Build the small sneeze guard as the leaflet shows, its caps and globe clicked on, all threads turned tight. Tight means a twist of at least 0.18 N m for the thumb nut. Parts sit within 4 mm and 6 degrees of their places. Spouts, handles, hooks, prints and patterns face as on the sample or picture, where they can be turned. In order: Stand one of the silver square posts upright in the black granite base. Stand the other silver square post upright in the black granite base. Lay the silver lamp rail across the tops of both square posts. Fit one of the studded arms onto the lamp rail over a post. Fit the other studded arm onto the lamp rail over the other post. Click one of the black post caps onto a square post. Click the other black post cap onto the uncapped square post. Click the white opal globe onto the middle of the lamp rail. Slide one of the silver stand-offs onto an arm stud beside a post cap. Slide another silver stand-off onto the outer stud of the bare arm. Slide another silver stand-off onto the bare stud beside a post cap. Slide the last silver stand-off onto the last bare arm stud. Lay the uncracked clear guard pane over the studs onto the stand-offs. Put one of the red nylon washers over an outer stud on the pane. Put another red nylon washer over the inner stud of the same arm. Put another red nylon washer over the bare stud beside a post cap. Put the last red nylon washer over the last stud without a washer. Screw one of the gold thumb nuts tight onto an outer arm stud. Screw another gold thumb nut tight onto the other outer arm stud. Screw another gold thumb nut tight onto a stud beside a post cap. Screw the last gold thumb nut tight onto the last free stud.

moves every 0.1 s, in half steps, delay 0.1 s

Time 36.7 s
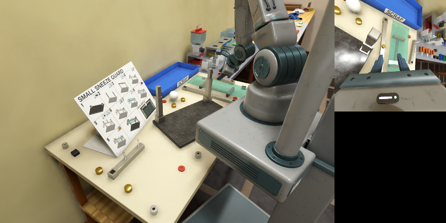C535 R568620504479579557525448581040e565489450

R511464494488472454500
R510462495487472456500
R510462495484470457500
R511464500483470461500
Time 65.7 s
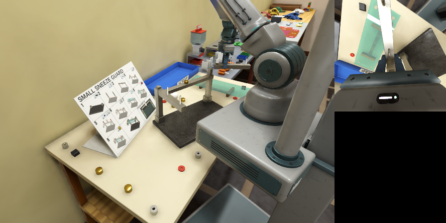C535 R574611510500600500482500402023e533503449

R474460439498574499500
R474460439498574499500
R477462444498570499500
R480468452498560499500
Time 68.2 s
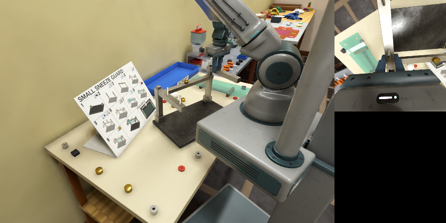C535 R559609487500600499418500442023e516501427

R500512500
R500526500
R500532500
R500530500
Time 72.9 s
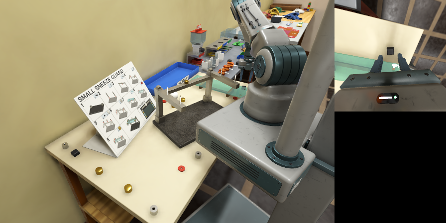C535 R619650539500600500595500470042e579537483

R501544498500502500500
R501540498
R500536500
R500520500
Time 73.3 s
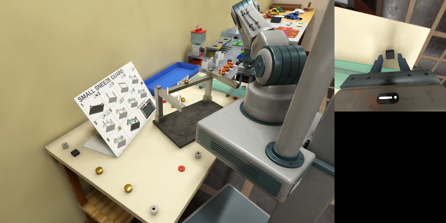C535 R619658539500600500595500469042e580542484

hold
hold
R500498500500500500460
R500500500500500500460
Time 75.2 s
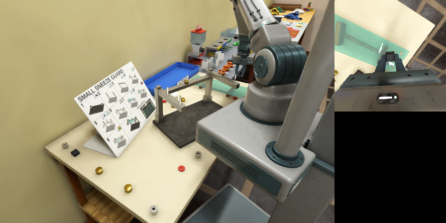C535 R600633527500600502600500499025e567514472

R418444451500470500500
R420444452500470500500
R421444450500470500500
R421444450500470500500
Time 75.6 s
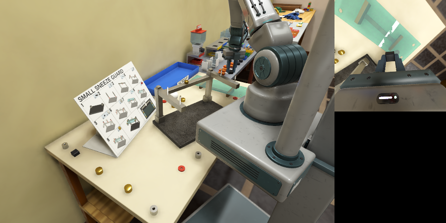C535 R583622517499600502598500521025e560499459

R420444452500470500500
R420444452500470500500
R421444450500472500500
R419444449500472500500
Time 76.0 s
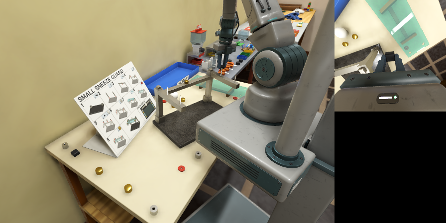C535 R567610508499600503591500541025e554488445

R422446453500472500500e482460431
R436454460500476500500e488470442
R453466471500482500500e495478457
R474482484499490502500e500488477
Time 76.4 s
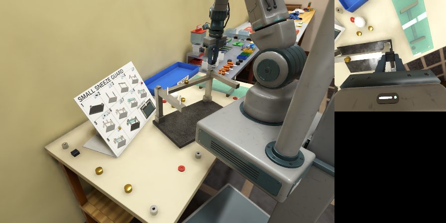C535 R554601500499600503584499555025e552482435

R488492493499494502500
hold
R498498499
hold
hold
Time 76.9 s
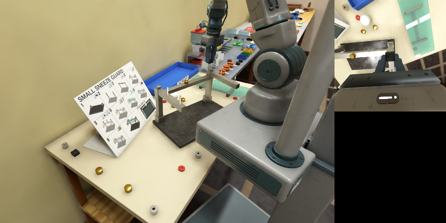C535 R552599498498600503582500558025e552481432

R508518490
R514534480
R514538482
R506530490
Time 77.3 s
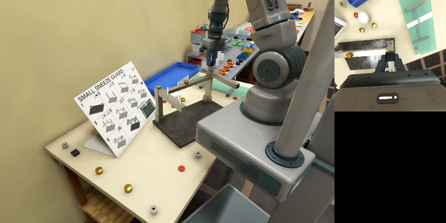C535 R554605495498600502582500558025e552481433

R503522497
R500518500
hold
hold
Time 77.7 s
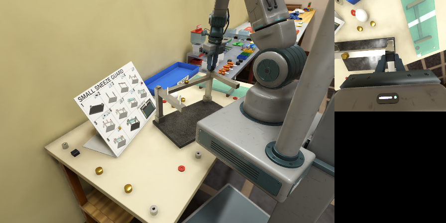C535 R554608495498600502582500558025e552483436

R500500500
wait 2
R500506500
R500512500
R500518500
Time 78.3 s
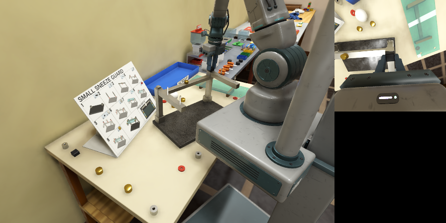C535 R554609495498600502582500558025e552483436

R499522502
R499530502
R499534502
R500536500
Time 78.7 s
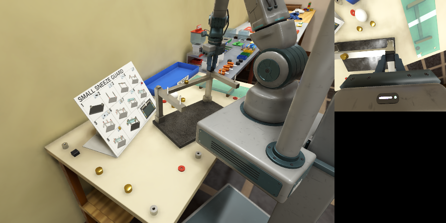C535 R554609495498600502582500558025e552483437

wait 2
R500526500
R500516500
R500506500
R500496500
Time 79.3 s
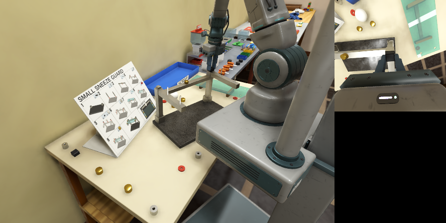C535 R554609495498600502582500558025e552483436

hold
R500494500
hold
hold
R500494500500500500517
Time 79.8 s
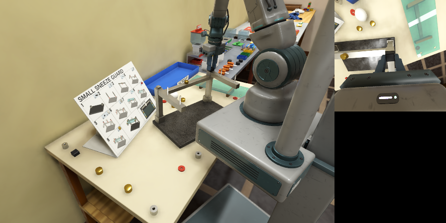C535 R554609495498600502582500558025e552483436

hold
hold
R500500500
hold
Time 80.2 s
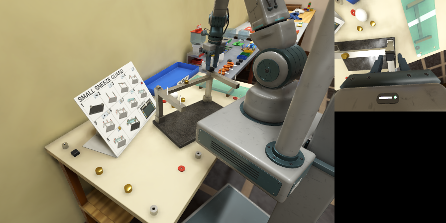C535 R554608495498600502582500558042e552483435

hold
hold
R491476495
R480454486502500501487
R450460463502498501500
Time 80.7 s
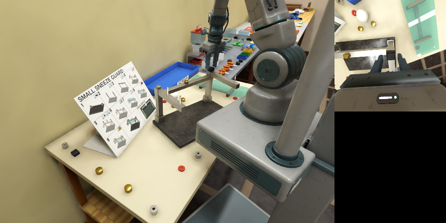C535 R553605495498600502582500558042e552482434

R423482445501496503500
R405496435501494503500
R403496435501496503500
R406496434503496503500e476492452
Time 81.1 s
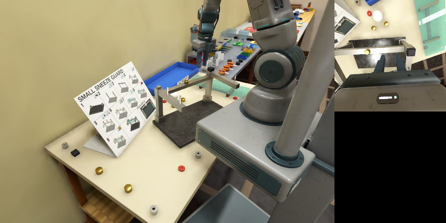C535 R535601482496600504580501560029e550477421

R406496434503496503500
R406496434501496503500
R405496435501496503500
R405498435501494503500
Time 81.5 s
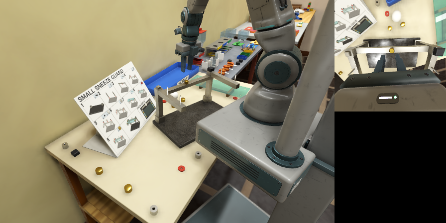C535 R515600469495600506578501562029e545476412

R404496433501494503500
R406496434501496503500
R405496435503496503500
R405498435503496503500
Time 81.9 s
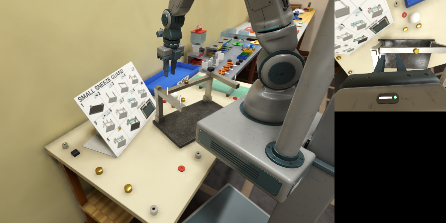C535 R498599457493600507576501565029e541476407

R405496435500496504500
R406496434500496504500e463514462
R407496434501494503500
R406496434503494503500
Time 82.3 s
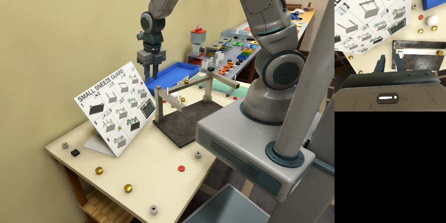C535 R476599442491599508574501567029e532480397

R405496435503496503500
R405494435503496503500
R406494434501496503500
R406496434501496503500
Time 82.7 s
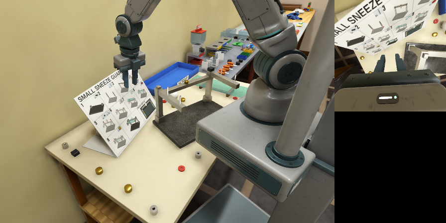C535 R456598429489599510572501570029e524485390

R407496436501496503500
R405496435503494503500
R405496435503494503500e457542462
R407496434503496503500e455548461
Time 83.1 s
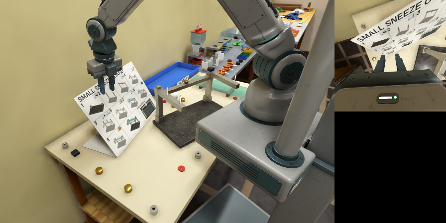C535 R437597415487599511569501572029e515493383

R407496436503496503500e455550466
R407496436503496503500e455556472
R407500436501496503500e454562476
R410518438501494503500
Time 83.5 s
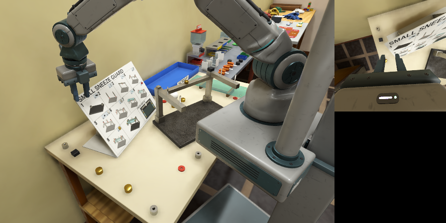C535 R417596402485598513568500574029e505504376

R417538442502494505500
R437570458504494506500
R460594476505494504500
R482610491503494503500
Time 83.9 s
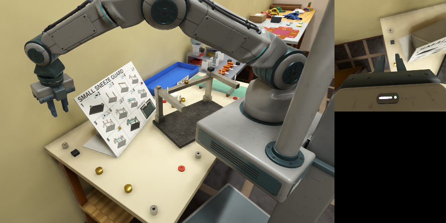C535 R404607393483597514565500576029e498516374

R492612499
R499614502503496503500
R499612504503496503500
R494600504
